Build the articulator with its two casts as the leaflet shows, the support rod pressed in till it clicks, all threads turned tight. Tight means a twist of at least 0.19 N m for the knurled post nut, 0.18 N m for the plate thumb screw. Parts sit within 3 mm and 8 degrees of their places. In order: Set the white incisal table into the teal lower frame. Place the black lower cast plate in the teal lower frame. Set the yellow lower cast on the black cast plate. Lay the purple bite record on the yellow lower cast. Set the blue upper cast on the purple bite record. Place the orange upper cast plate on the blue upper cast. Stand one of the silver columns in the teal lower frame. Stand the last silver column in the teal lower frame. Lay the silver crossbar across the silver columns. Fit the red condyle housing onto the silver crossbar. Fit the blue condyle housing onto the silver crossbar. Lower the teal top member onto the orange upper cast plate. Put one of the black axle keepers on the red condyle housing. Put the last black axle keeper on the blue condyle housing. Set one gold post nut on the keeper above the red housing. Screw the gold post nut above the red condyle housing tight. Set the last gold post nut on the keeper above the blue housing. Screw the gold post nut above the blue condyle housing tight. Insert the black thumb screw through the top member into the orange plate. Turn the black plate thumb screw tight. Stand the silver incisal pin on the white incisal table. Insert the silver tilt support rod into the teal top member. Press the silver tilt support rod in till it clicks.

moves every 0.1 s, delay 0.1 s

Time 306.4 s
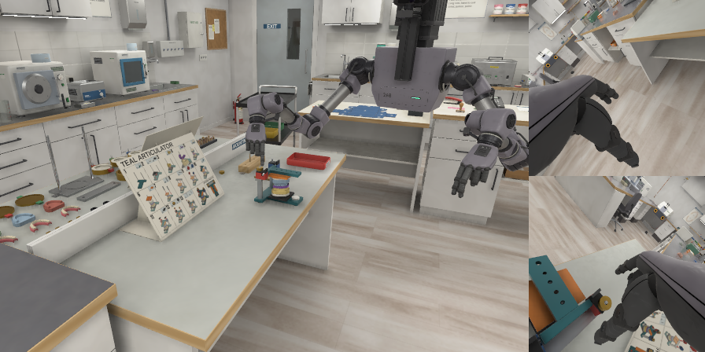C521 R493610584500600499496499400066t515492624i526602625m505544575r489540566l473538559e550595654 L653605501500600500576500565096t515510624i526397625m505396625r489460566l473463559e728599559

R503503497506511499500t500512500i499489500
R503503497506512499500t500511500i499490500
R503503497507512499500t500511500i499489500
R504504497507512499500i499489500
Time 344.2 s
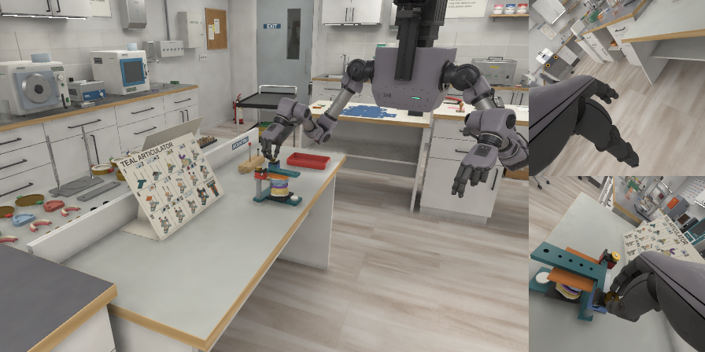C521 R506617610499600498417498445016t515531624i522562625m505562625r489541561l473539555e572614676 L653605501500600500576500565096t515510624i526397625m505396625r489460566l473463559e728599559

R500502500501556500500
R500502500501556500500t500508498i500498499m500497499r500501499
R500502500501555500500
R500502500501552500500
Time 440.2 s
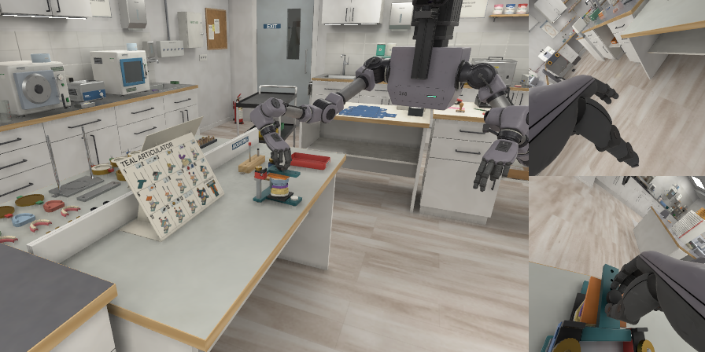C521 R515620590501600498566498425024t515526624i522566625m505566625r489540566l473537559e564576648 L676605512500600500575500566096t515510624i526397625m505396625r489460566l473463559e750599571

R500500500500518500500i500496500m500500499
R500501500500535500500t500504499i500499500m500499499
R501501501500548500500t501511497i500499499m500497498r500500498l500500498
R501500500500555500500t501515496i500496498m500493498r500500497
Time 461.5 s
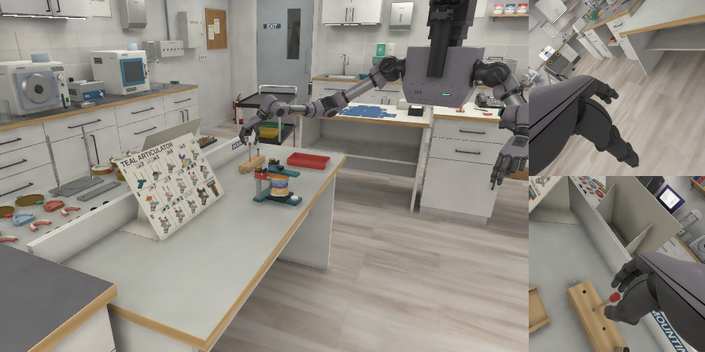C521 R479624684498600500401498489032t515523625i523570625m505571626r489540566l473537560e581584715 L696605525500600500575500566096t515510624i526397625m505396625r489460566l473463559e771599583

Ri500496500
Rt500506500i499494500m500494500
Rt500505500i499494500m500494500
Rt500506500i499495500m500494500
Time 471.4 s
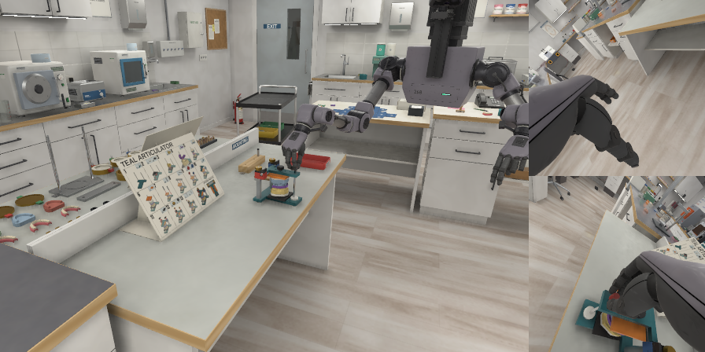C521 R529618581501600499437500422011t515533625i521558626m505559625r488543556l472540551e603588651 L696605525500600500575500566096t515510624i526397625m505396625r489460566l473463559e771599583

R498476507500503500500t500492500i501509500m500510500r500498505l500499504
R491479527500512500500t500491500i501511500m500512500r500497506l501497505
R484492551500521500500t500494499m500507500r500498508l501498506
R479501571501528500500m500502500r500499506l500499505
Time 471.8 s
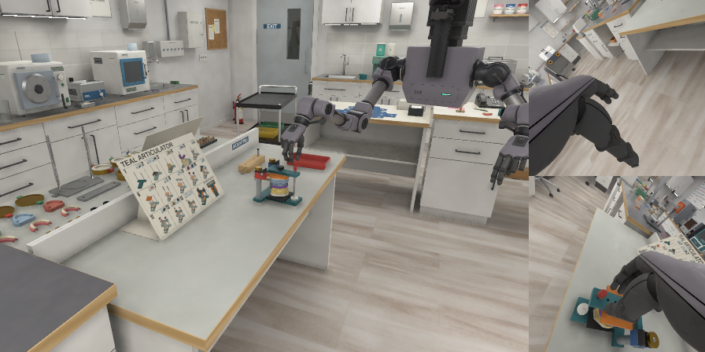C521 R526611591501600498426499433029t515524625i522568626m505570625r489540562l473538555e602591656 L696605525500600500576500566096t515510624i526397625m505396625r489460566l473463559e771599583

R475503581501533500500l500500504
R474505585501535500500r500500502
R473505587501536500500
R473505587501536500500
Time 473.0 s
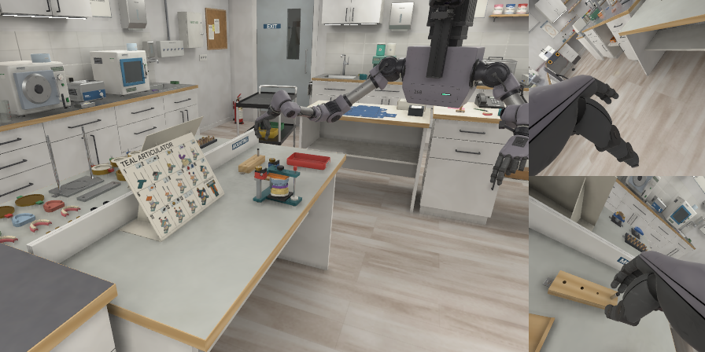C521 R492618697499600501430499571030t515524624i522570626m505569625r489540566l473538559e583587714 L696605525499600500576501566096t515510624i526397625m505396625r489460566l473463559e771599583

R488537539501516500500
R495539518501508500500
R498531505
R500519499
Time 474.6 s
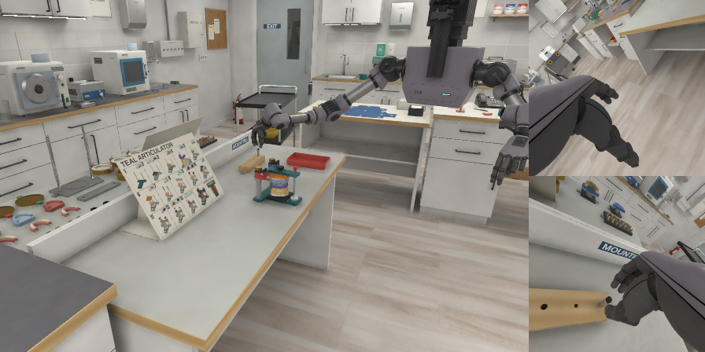C521 R488635708499600502441498581030t515524624i522570626m505569625r489540566l473538559e583588710 L696605525500600500575500566096t515510624i526397625m505396625r489460566l473463559e771599583

R499517500
R499513500
R500508500
hold
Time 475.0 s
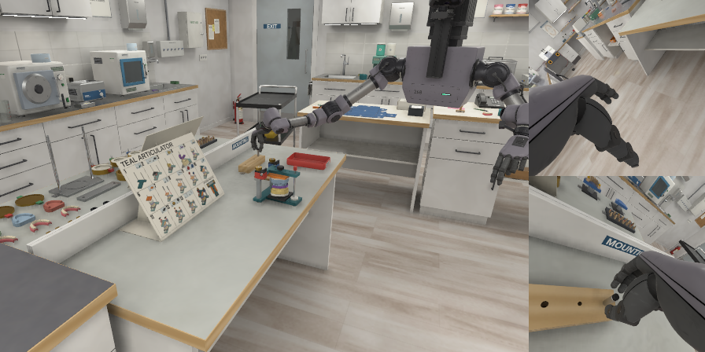C521 R488640708499600502441498581030t515524624i522570626m505569625r489540566l473538559e584589707 L696605525500600500575500566096t515510624i526397625m505396625r489460566l473463559e771599583

hold
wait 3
R499500501
hold
hold
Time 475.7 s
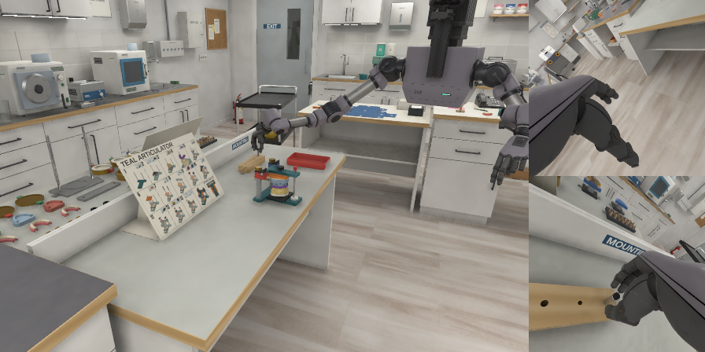C521 R488640708499600502441498581030t515524624i522570626m505569625r489540566l473538559e584589707 L696605525500600500575500566096t515510624i526397625m505396625r489460566l473463559e771599583

hold
Rt500501500i500496499m500499500
Rt500504500i499493499m500495500
hold
Rt500504500i500496500m500495500
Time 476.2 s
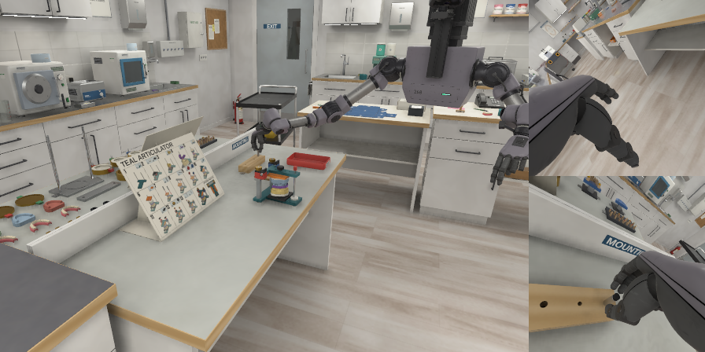C521 R488640708499600502441498581023t515527624i522564625m505566625r489540566l473538559e584589707 L696605525500600500575500566096t515510624i526397625m505396625r489460566l473463559e771599583

Rt500503500i500496500m500495500
Rt500503500i500496500m500495500
Rt500503500i500496500m500495500
Rt500504500i500496500m500495500
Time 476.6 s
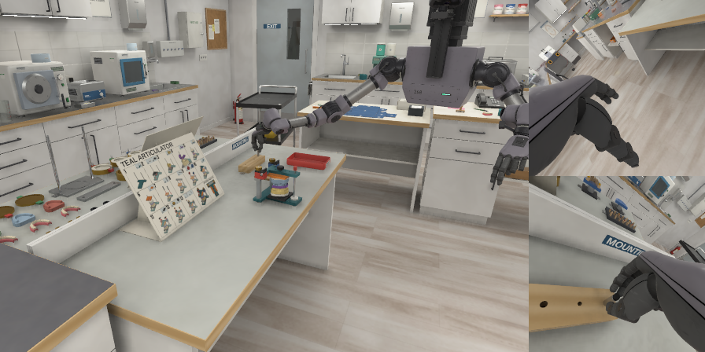C521 R488640708499600502441498581014t515530624i522559625m505560625r489540566l473538559e584589707 L696605525500600500575500566096t515510624i526397625m505396625r489460566l473463559e771599583

Rt500504500i500496500m500495500
Rt500504500i500496500m500495500
Rt500504500i500496500m500495500
Rt500502500i500495500m500495500
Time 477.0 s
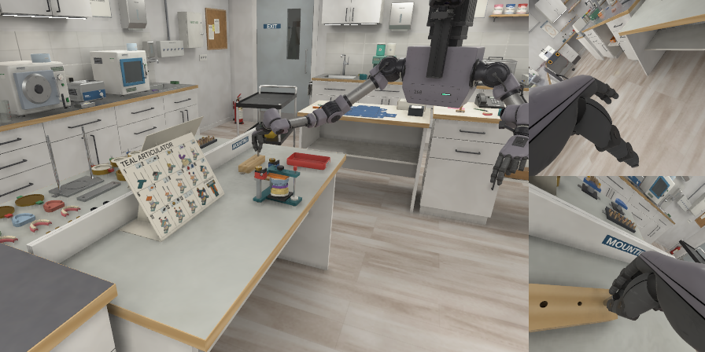C521 R488640708499600502441498581006t515534624i521555625m505554626r489540566l473538559e584589707 L696605525500600500575500566096t515510624i526397625m505396625r489460566l473463559e771599583

Rt500501500i500499500m500499500
Rt500507498i500498499m500497498r500500499l500500499
R501500500t501513496i500496498m500495497r500500497l500500497
Rt501515495i500494497m500494496
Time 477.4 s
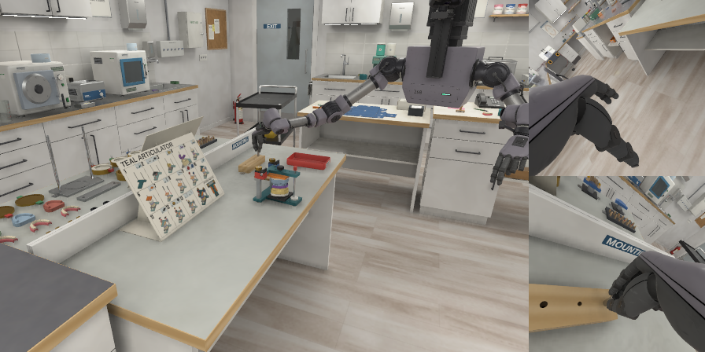C521 R488640708499600502441498581004t515535624i521554625m505553626r489540565l473538558e584589707 L696605525500600500575500566096t515510624i526397625m505396625r489460566l473463559e771599583

Rr500500497
Rt501512497m500493497r500500497l500500498
Rt500509498i500495499m500494498l500500498
Rr500500497l500500498
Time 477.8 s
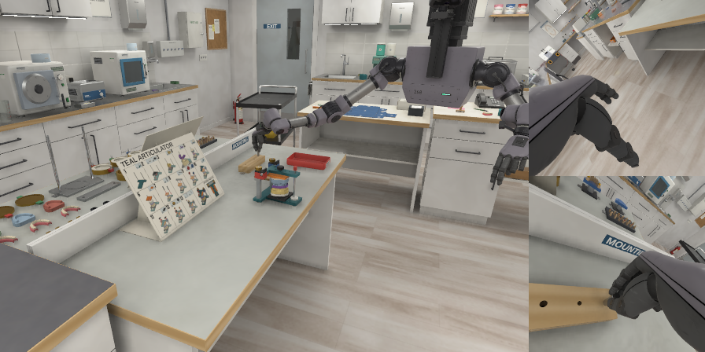C521 R488640708499600502441498581003t515536624i521554625m505553626r489540561l473538555e584589708 L696605525500600500575500566096t515510624i526397625m505396625r489460566l473463559e771599583

Rr500501497l500501498
R500499500l500501498
R500492500
R500484500t501510497r500501498l500501498
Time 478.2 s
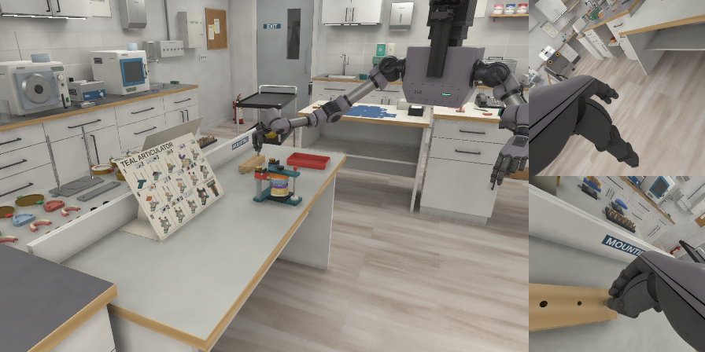C521 R488638708499600502441498581003t515535625i521554626m505553626r488541558l473539553e584589708 L696605525500600500575500566096t515510624i526397625m505396625r489460566l473463559e771599583

R499478500
R500475500
R500466500
R500458500
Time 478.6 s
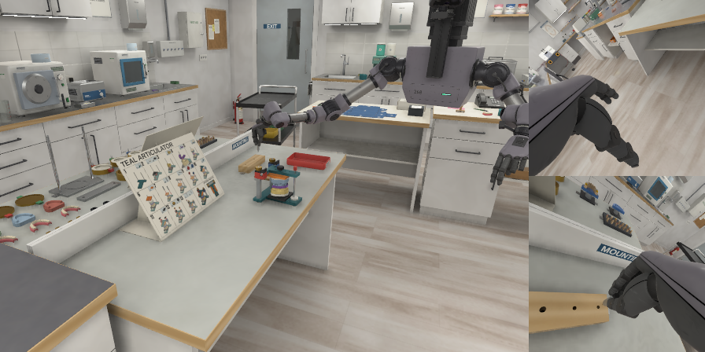C521 R488628708499600502441498581003t515535625i521554626m505553626r488542556l472539552e582587712 L696605525500600500576500566096t515510624i526397625m505396625r489460566l473463559e771599583

R500449497500499500500
R503448489499496500500t500512496i500494498m500494497r500501499l500501499
R509456470500488502500t500511496
R515468451500479503500t500512496
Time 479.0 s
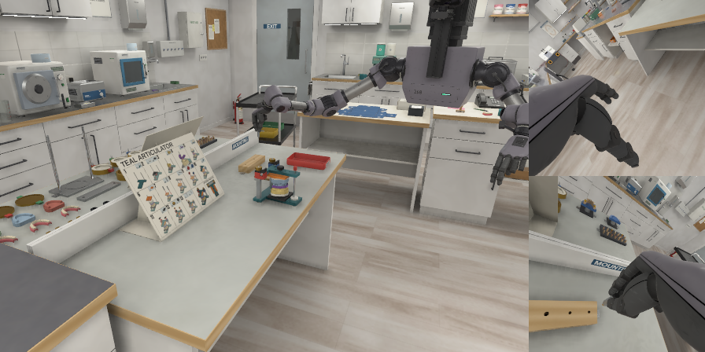C521 R489607702497600501435497576003t515536624i521554626m505553626r488543555l472540551e580583715 L696605525500600500576500566096t515510624i526397625m505396625r489460566l473463559e771599583

R520484438501473503500t501513495i499493497m500493496
R520495434501472504500t501514495
R521501431500471504500
R521501432500471504500
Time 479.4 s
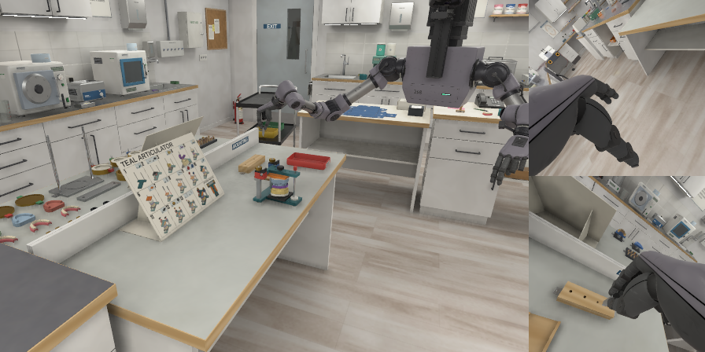C521 R499603672490599500409491540002t515536624i521554625m505553625r488543555l472540551e585591709 L696605525500600500575500566096t515510624i526397625m505396625r489460566l473463559e771599583

R521500433500471504500
R521501432500470504500t501511496i500494498m500494497
R520501433500471504500t501513496m500493497
R520501433499471505500i499493497
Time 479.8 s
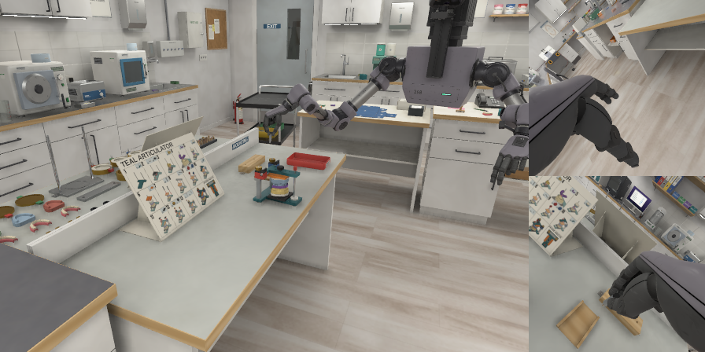C521 R508603643485599495401485499002t515536624i521554625m505553626r488543555l472540551e593599695 L696605525500600500575500566096t515510624i526397625m505396625r489460566l473463559e771599583

R520500433499471505500m500493496
R520501434500471504500t500512496i500494497m500493496
R520500433500471504500t501514495i499493497
R520500434500471505500
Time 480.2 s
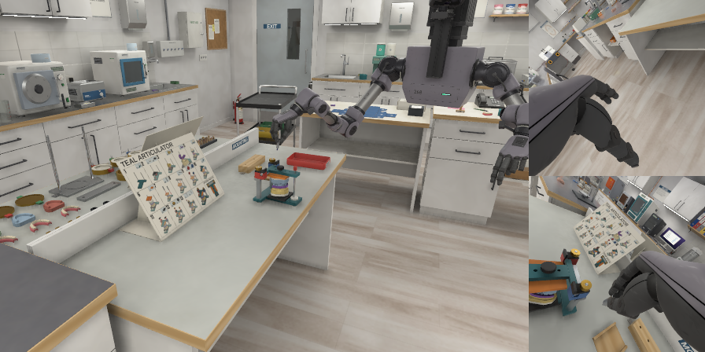C521 R516603615482598488412479459002t515536624i521554625m505553625r488543555l472540551e600602678 L696605525500600500575500566096t515510624i526397625m505396625r489460566l473463559e771599583

R520501435500472505500
R519502435500472504500
R516508446499476503500
R512515459499481503500
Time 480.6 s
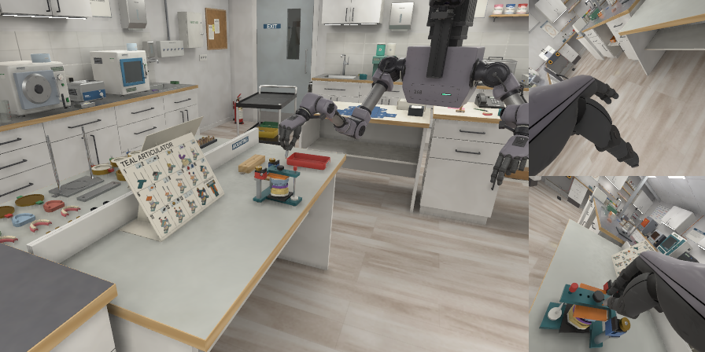C521 R523604592481597482432474432002t515536624i521554625m505553625r488543555l472540551e605599664 L696605525500600500575500566096t515510624i526397625m505396625r489460566l473463559e771599583

R508522476500489501500
R503522490500496500500
R500514499t500511496i500494498m500494497
Rt500509497i500495498
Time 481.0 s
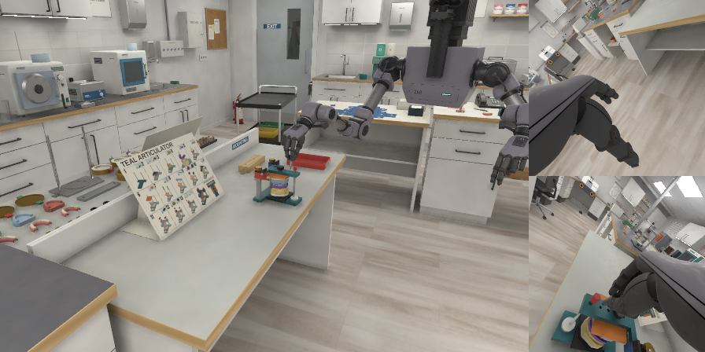C521 R526611586482596480439473425002t515536624i521554625m505553625r488543555l472540551e607599662 L696605525500600500576500566096t515510624i526397625m505396625r489460566l473463559e771599583

R499501500
hold
hold
R500502500500500501500
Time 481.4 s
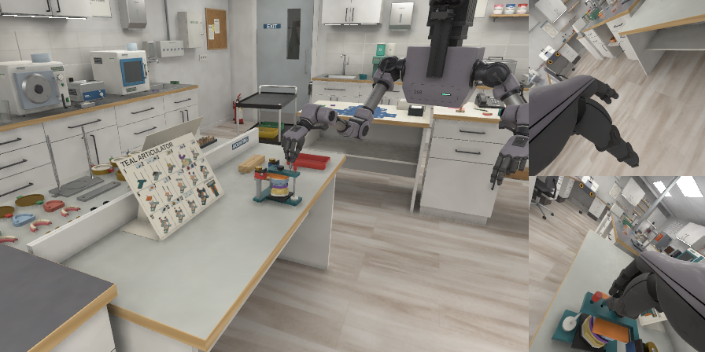C521 R525612586482596480439473425003t515536624i521554625m505553625r488543555l472540551e607599662 L696605525500600500575500566096t515510624i526397625m505396625r489460566l473463559e771599583

R500504500
R500504500
R500502501
R501501502
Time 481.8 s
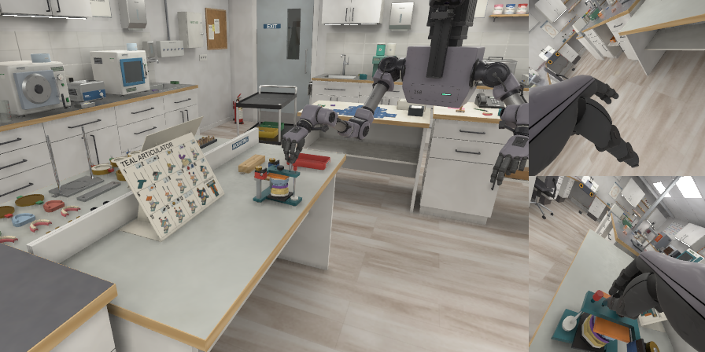C521 R525613586481596480439473425003t515536624i521554625m505553625r488543555l472540551e607600662 L696605525500600500575500566096t515510624i526397625m505396625r489460566l473463559e771599583

R501501502501500500500
R501501501502500499500
R499501499503500498500
R497502496506500495500
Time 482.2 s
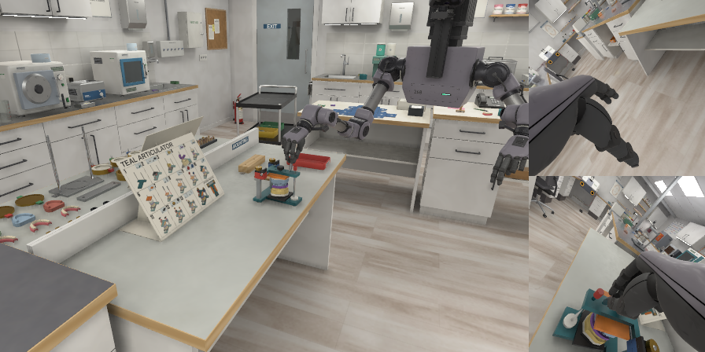C521 R526613586482597483439475425003t515535624i521554625m505553625r488543555l472540551e607599662 L696605525500600500575500566096t515510624i526397625m505396625r489460566l473463559e771599583

R495501494509500492500
R493500492512500490500
R494501492513500490500
R497500495508500494500t500512496
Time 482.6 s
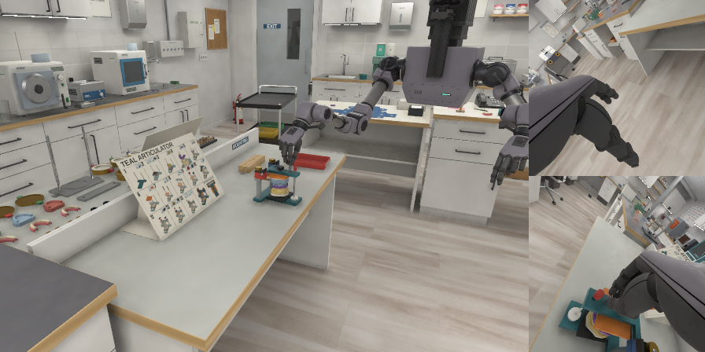C521 R524614584495600498437496422003t515535624i521554625m505553625r488543555l472540551e601588653 L696605525500600500575500566096t515510624i526397625m505396625r489460566l473463559e771599583

R499499498503500498500t500513496i500494498m500493497
Rt500512496i500495498m500494497
Rt500510498i500496499m500495498
R500500500t500509497
